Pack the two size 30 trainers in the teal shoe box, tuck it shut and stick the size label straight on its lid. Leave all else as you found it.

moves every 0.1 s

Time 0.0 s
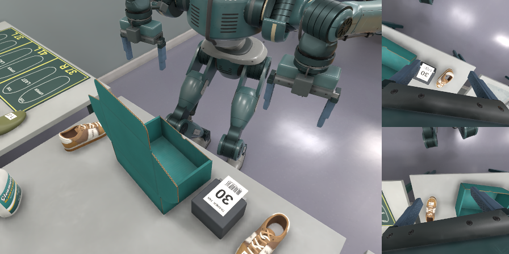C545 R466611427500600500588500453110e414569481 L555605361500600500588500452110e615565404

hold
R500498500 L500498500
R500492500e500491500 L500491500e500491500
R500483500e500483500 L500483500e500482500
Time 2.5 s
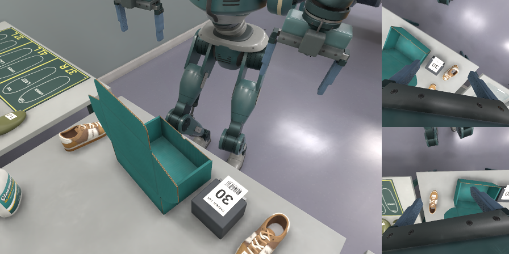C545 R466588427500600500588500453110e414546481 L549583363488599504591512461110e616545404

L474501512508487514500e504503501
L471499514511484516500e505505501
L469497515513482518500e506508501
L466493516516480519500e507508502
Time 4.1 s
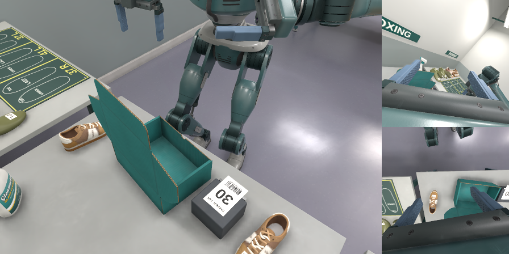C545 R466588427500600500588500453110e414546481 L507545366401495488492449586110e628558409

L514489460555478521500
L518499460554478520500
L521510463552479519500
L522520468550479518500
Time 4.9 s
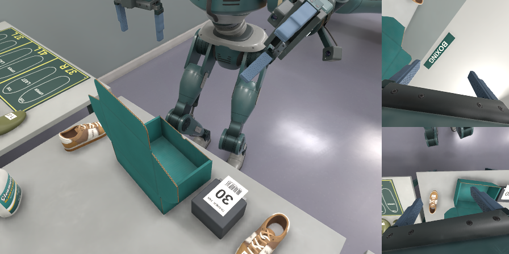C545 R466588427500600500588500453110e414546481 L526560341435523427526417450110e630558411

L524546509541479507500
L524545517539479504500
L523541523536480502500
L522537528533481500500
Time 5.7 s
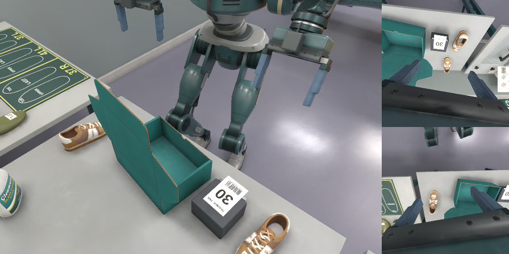C545 R466588427500600500588500453110e414546481 L546592364473586457571488430110e631559412

L517514531519489494500
L516511528516490494500
L514508524514492494500
L512505520512494494500
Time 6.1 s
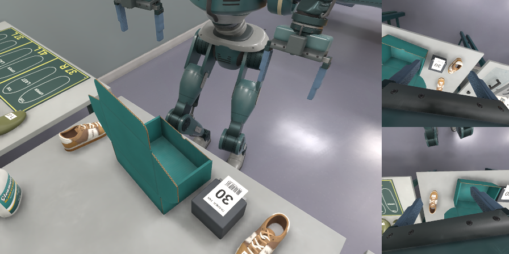C545 R466588427500600500588500453110e414546481 L553597376486597478580498441110e631559412

L510503516509495495500
L507502512506497497500
L505501508504498498500
L503500504
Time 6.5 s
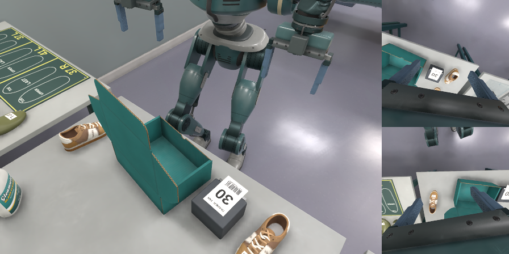C545 R466588427500600500588500453110e414546481 L557598382493599487584499445110e631559413

hold
hold
hold
R501500500500500499500
R504501500500501498500
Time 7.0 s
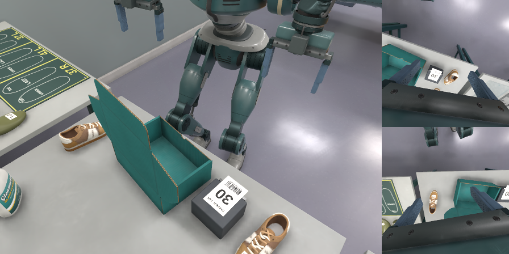C545 R466588427501600500588499453110e414546481 L557598382493599488584499445110e631559413

R508502500501501495500
R513502500501502492500e499500501
R517502501501503489500e499499502
R521501501502504486500e498501503
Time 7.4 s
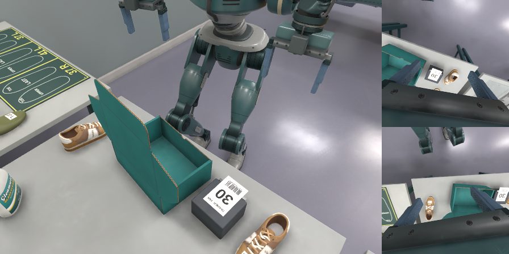C545 R471589427512599501586490450110e414546481 L557598382493599488584499445110e631559413

R525499500503506483500e498502502
R529496499503508480500e497503503
R532493498503510478500e497503503
R534489496505512476500e497504503
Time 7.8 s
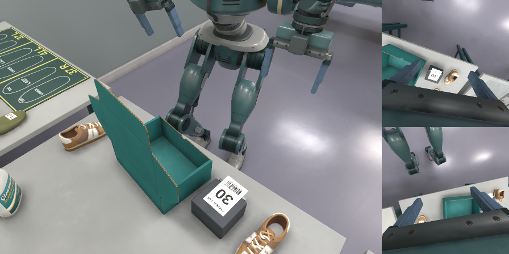C545 R484587427541591503573469439110e413547482 L557598382493599488584499445110e631559413

R534484493506514473500e497504503
R532478489507517471500e496504505
R529472484508519470500e496505504
R524468478510522469500e496505504
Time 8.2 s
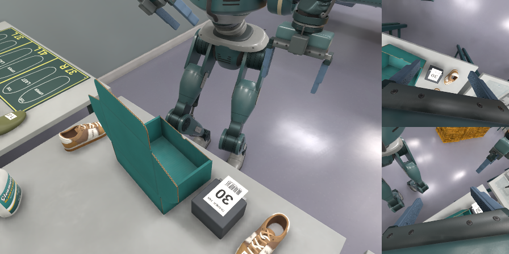C545 R497579423572570499543454422110e412549484 L557598382493599488584499445110e631559413

R516465471512525468500e496505505
R506464464514527467500e496506505
R495465458517530467500e496507504
R482470453519532467500e495506506
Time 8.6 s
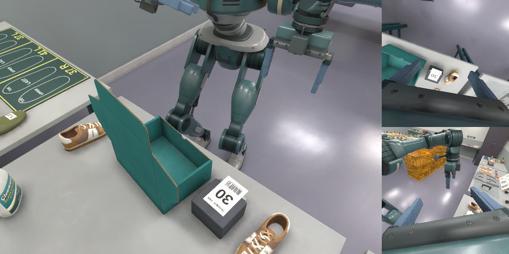C545 R502562407592527472480470407110e410551486 L557598382493599488584499445110e631559413

R469477449520534467500e495505507
R456488447523535468500e496507505
R444501449525537468500e495507507
R435515454527538469500
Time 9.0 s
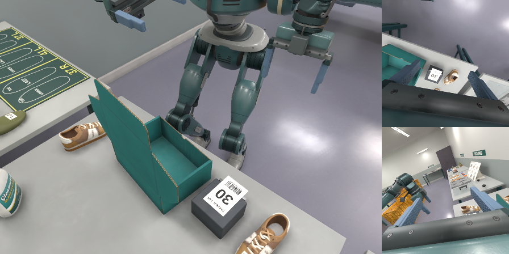C545 R484556383571503430432524431110e408553488 L557598382493599488584499445110e631559413

R430530463529538471500
R426544473531538472500e496505507
R425555485532538472500e496505507
R424563497533539471500e497507504
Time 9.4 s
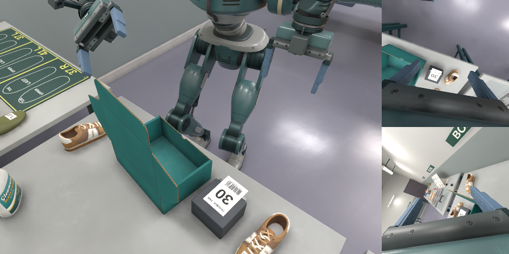C545 R452575370526522406432574498110e406556491 L557598382493599488584499445110e631559413

R421563507533543468500e498504503
R418559515530548464500e500503499
R420550522525552463500e501503497
R429541527520553465500e502502495
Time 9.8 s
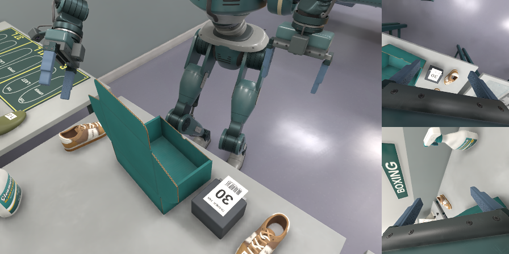C545 R416601376485562423502578562110e406558491 L557598382493599488584499445110e631559413

R440532531515552468500e502502495
R451527534513550471500e503500494
R462523536512547474500e503499494
R472517535510545477500e502502495
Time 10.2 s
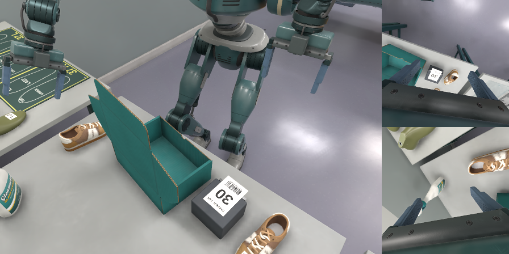C545 R393613390473586457577546545110e407558489 L557598382493599488584499445110e631559413

R480514535510543479500e502503496
R486511533510539481500e503500495
R492508530509535484500
R496505526508531487500
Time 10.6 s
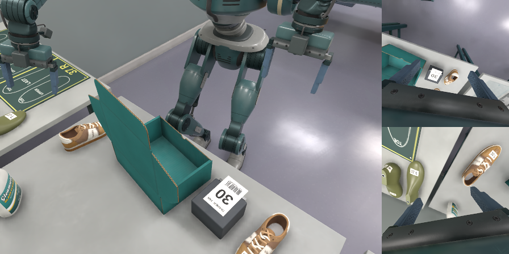C545 R386618405483598485599516494110e407559487 L557598382493599488584499445110e631559413

R498503523508528488500
R500501519507524489500
R502500516506520491500e501499497
R502499513505516493500e501497498
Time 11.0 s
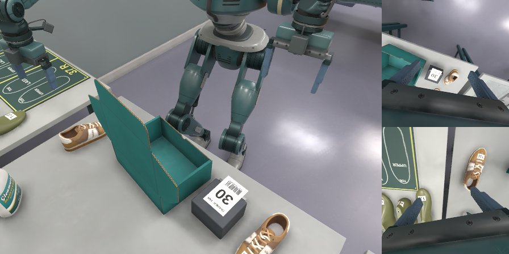C545 R386619414498600500591502458110e408560486 L557598382493599488584499445110e631559413

R501498509504512495500
R501499506503508497500
R501500504502504498500
hold
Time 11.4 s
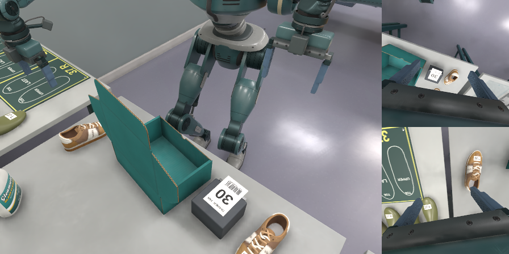C545 R387619417503600505584500446110e408560486 L557598382493599488584499445110e631559413

hold
R500500500500500500500
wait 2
B501502499
B502506496
B503511492
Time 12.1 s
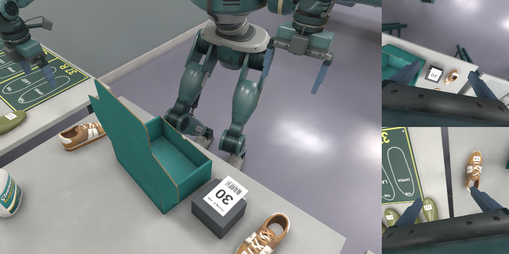C545 R387619417504600505584499446110e409560485 L557598381493599488583499445110e632559411

B505515489
B507519486
B508524484
B508527481
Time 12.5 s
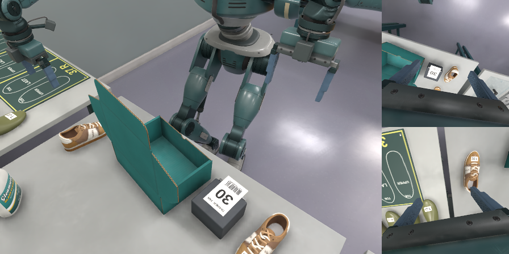C545 R389619416504600505582499442110e414560484 L558598374493599488581499441110e634559401

B509529479
B511532477
B512534476
B512535475
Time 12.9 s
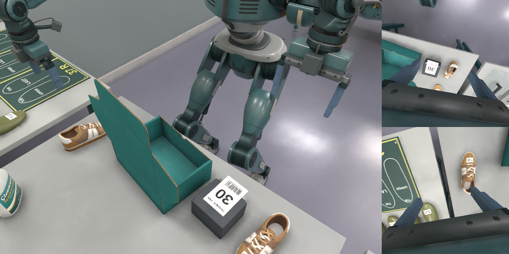C545 R393619416505600505577499437110e423560482 L558598361492599489577499436110e636559383

B512536474
R500500500 B512536474
B512536475
B512535475
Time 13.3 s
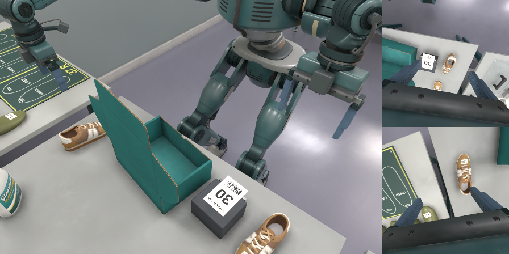C545 R398619414505600504572499431110e433560478 L558598347491599489571499430110e637559362

B512533476
B511531478
B509529480
B508526482
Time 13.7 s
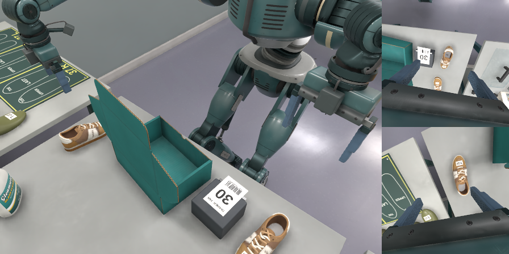C545 R402619413505600504567499426110e441560473 L557598334490599490566499425110e637559344

B507522484
B506518487
B505513490
B503509493
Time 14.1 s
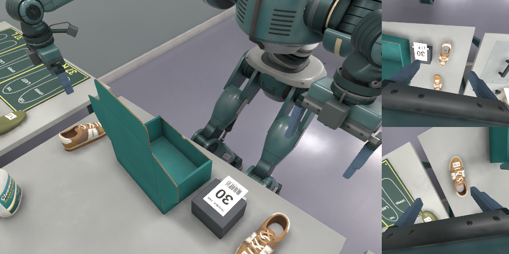C545 R404619412505600504564500423110e445560471 L556598327490599490563499422110e636559333

B501505497
hold
hold
hold
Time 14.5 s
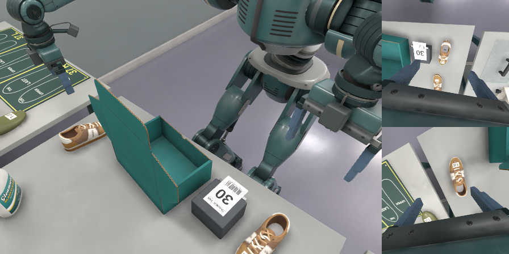C545 R405619412505600504563499423110e446560470 L556598326489599490563499422110e636559332

hold
hold
R503510494500500500478 L493520493501500499477
R506520487501500499500 L487540485503500497500
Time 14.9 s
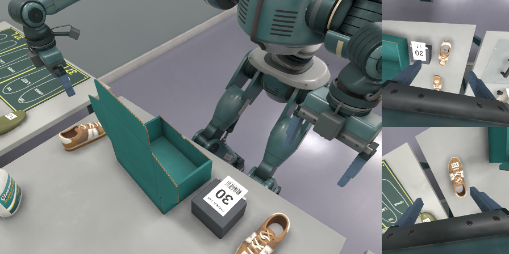C545 R406622410506600504563499423103e446561470 L554604324491599492563499422100e635559331

R508524484 L485548482503500496500
R508523484501500499500 L485547483503500497500
R508523486 L485546483503500497500
R507523485501500499500 L484547482503500497500e474506491
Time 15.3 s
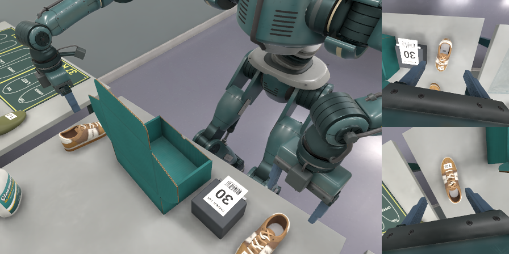C545 R409632403507600506563500423088e448566462 L547625316497600497563500422087e626563327

R507523485 L484547483502500497500e473506492
R507522486 L486543484502500497500
R504513492501499500500 L492526490
R501503497
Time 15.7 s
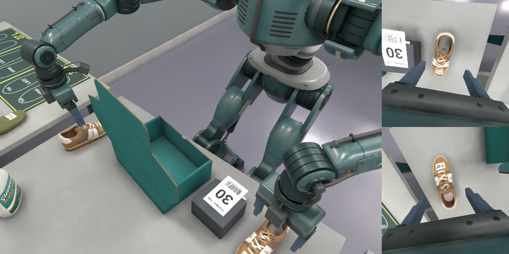C545 R411639398508599507564500423088e450572455 L542640311500600500563500422087e615566324

R501500500500500500500
hold
R500500500 L499500500
hold
hold
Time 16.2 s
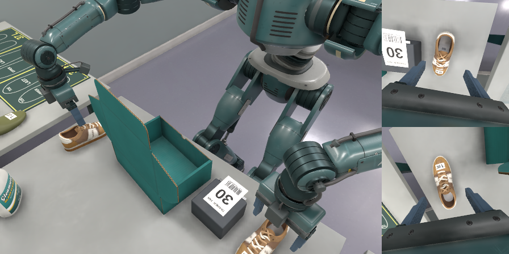C545 R412639398508599507564500423088e450572455 L542640311500600500563500422087e615566324

R499499500
hold
hold
hold
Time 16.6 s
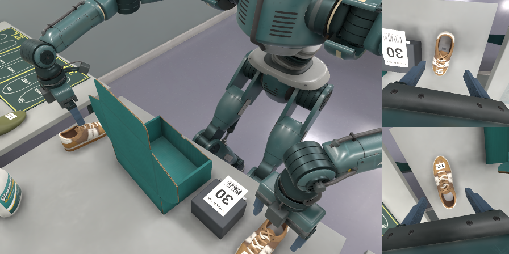C545 R411639398508599507564500423088e450572455 L542640311500600500563500422087e615566324

R500518502 L498518503500499500500
R500537503e504517496 L496537505
R500544504e505521493 L497545504
R501540503e507521494 L499542502
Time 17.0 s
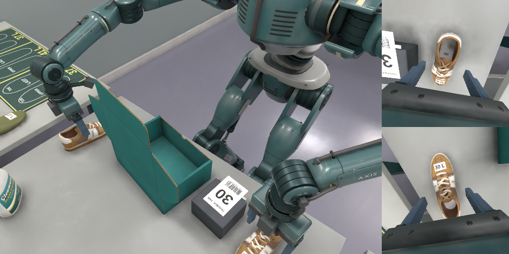C545 R411654399508599507564500423088e452578453 L541655313500600500563500423087e611570323

R503535503e506520493 L500536501
R502527502 L499528500500500500500
R501514501 L500515500
R500504500 L500504500
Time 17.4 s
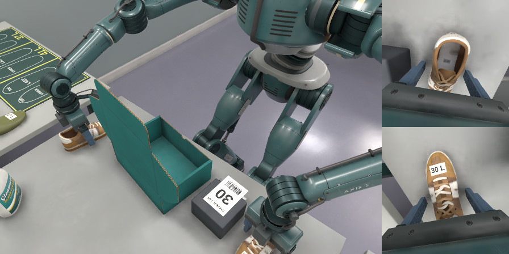C545 R412664400508599507564500423088e454585451 L541665313500600500563500423087e607575323

hold
R500500500500500500496 L500500500500500500496
hold
R500499500500500500496 L500500500500500500496
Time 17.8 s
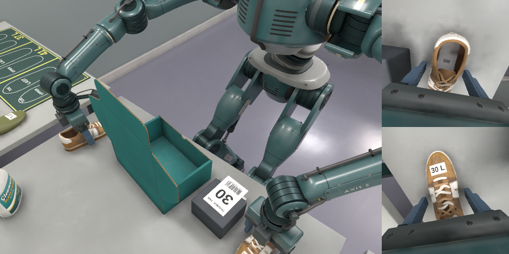C545 R412664400508599507564500423080e454585451 L541665313500600500563500423079e607575323

hold
R500500500500500500496 L500500500500500500496
hold
R500500500500500500496 L500499500500500500496
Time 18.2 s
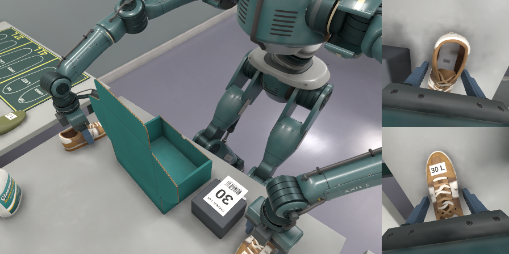C545 R412664400508599507564500423072e454585451 L541665313500600500563500423071e607575323

hold
R500500500500500500496 L500500500500500500496
hold
R500500500500500500496 L500500500500500500496
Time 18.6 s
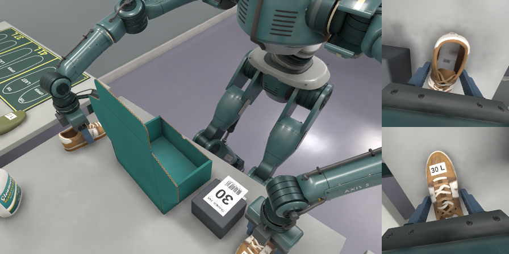C545 R412664400508599507564500423064e454585451 L541665313500600500563500423063e607575323

hold
R500500500500500500496 L500500500500500500496
hold
R500500500500500500496 L500500500500500500496
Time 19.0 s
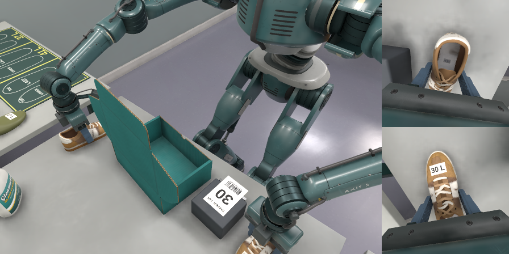C545 R412664400508599507564500423057e454585451 L541665313500600500563500423057e607575323

hold
R500500500500500500496 L501500500500500500496
hold
R500497500500500500496 L500497500500500500496
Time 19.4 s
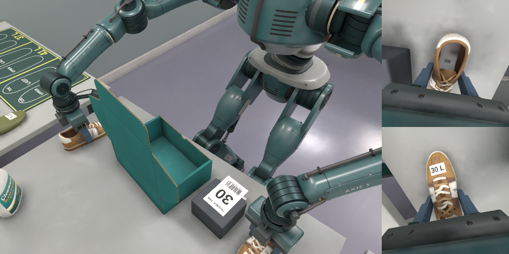C545 R412664400508599507564500423055e454585451 L541665313500600500563500423055e608575323

R500482500 L500482500
R500465500500500500496 L499465500500500500496
R500456500500500500505 L499456500500500500505
R500456499 L500456500
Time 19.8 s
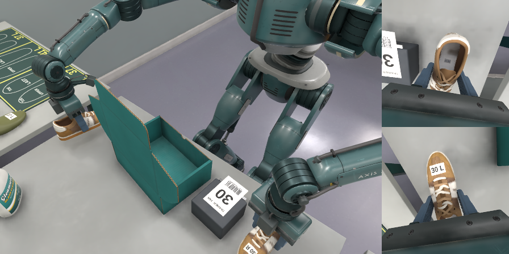C545 R412648400508599507564500423053e451577456 L541650313500600500564500423052e611570324

R500457499e495475507 L500458501
R500460500500500500505e496476506 L500461500500500500505
R500476501 L500476500
R500493500 L500492500
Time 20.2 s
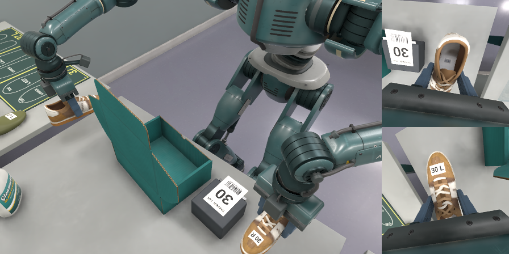C545 R412635400508599507564500423052e449568459 L541637313500600500563500423052e614566324

hold
R500500500
hold
R501500503500499500500
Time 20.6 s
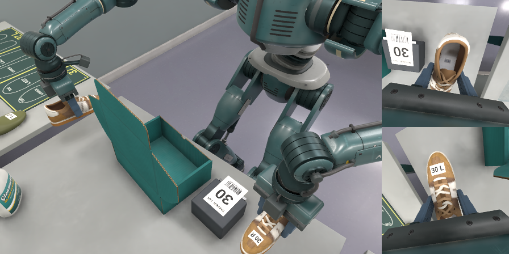C545 R412635400508599507564500423052e449568459 L541637313500600500563500423052e614566324

R509499516500494500500
R517499531500488501500
R522499539500484502500
R525499543500482501500e495490553
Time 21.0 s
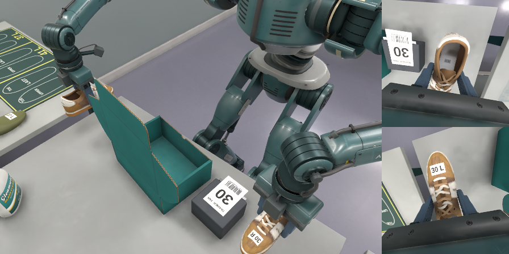C545 R420635414503600508578502437052e445565476 L541637313500600500563500423052e614566324

R526499539500482501500e499491547
R527499533500482501500e502495540
R526499522501481502500e503498529
R525499512501481502500e502499516
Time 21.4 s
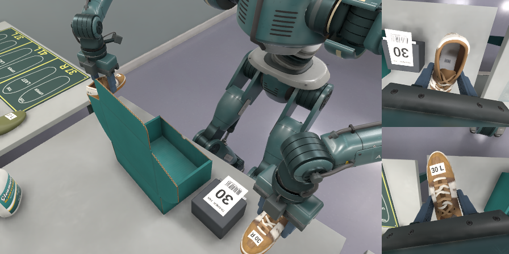C545 R431635427498600508592505461052e445563494 L541637313500600500563500423052e614566324

R525498500501481502500e501496505
R526499490500482502500e500495493
R526499479500482501500e498498483 Le499498500
R525498471501482502500e497499474
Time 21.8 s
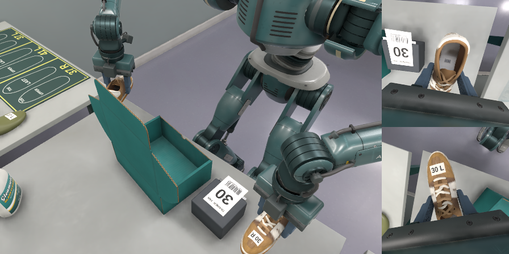C545 R442634421493599507599508489052e445561492 L541636313500600500564500423052e614565324

R525499465501481502500e498497465
R526499459500481502500e500497461
R525498456500482502500e503498455
R525499455500482502500e506498454
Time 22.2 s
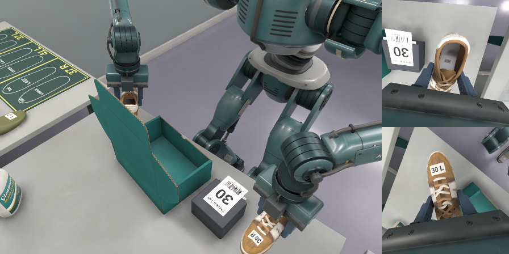C545 R454634403487599506598512518052e446560474 L541637313500600500563500423052e614565324

R526498454500482502500
R526497454499482502500
R525498454499481502500
R525499455500481502500
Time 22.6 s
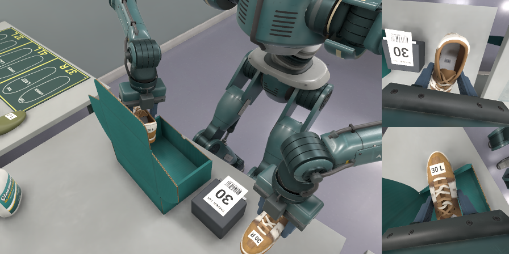C545 R466633383483599501588515545052e451561454 L541637313500600500563500423052e614565324

R525500455500482502500e521501457
R525503455500482503500e524503458
R517517463499486502500e520512468
R506536476499492501500e514523479
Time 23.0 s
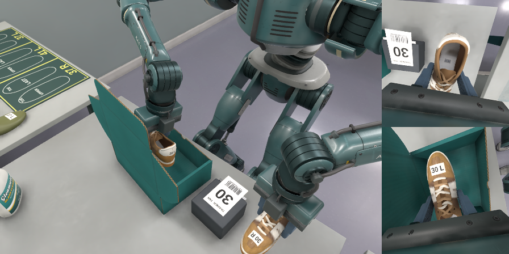C545 R475636367481598497576517563052e461563437 L541637313500600500563500423052e614565324

R497547487e511527485
R494548493500499500500
R494543496
R495535498499500500511
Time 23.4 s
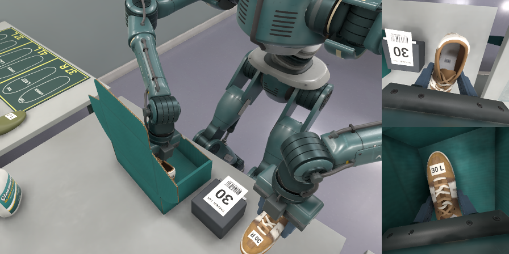C545 R473658362481598497574517566052e465576432 L541637313500600500563500423052e614565324

R497522500
R499509500
hold
hold
hold
